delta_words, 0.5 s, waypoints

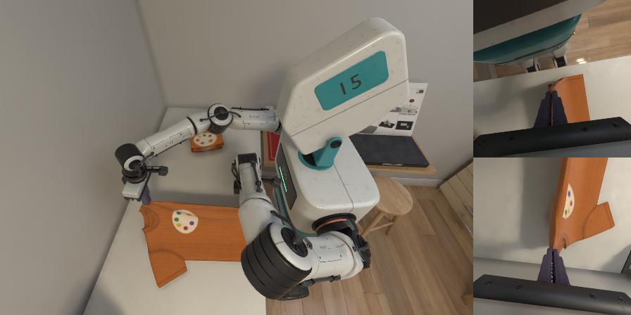R -325 728 396, -12 99 1, -7 0 -100, 3. L 55 727 368, 7 100 0, -7 0 -100, 5. Base. Camera 1675, 1 77 64, 100 -1 0

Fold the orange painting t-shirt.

R up 6 cw 1 close 3 L up 6 near 3 tipaway 0 open 2 B500500500
